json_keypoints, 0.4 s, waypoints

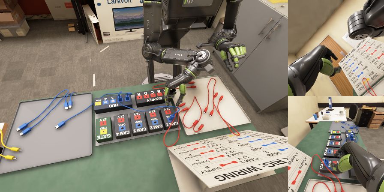R 517 -224 118, 59 -17 -79, -21 -98 5, 15, tips 16 25 124, 15 67 125, 7 44 72, -10 41 65, -22 39 59. L 453 49 233, 92 -4 -40, -38 24 -89, 14, tips 15 -27 125, 15 -68 126, 6 -44 74, -10 -40 66, -22 -39 59. Base. Camera 790 -439 625, -54 16 -82, 21 98 5
{"right": {"points": [447.2, -204.2, 213.3, 521.2, -207.0, 117.2, 513.7, -241.6, 119.0], "thumb": [15.8, 24.8, 124.1], "index": [15.0, 66.7, 125.4], "middle": [6.6, 43.6, 71.8], "ring": [-9.9, 40.8, 64.5], "little": [-21.6, 39.3, 59.1]}, "left": {"points": [342.6, 54.0, 280.5, 446.1, 53.3, 217.5, 459.0, 45.0, 248.0], "thumb": [14.8, -26.5, 124.5], "index": [15.0, -67.9, 125.9], "middle": [6.4, -43.5, 74.3], "ring": [-9.8, -39.8, 65.9], "little": [-21.6, -38.8, 59.4]}, "base": [0.0, 0.0, 0.000]}

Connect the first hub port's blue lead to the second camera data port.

{"right": {"points": [440.7, -203.1, 237.0, 514.4, -207.4, 140.9, 507.3, -239.7, 142.6], "thumb": [14.9, 27.0, 124.1], "index": [14.9, 66.2, 125.3], "middle": [6.6, 43.6, 73.5], "ring": [-9.9, 40.9, 65.4], "little": [-21.4, 39.4, 59.3]}, "left": {"points": [342.5, 53.8, 280.4, 446.0, 53.2, 217.4, 458.9, 44.8, 248.0], "thumb": [14.9, -26.5, 124.6], "index": [15.6, -67.4, 125.8], "middle": [6.4, -43.9, 73.5], "ring": [-9.9, -40.5, 65.5], "little": [-21.1, -38.8, 58.7]}, "base": [0.1, 0.1, 0.000]}
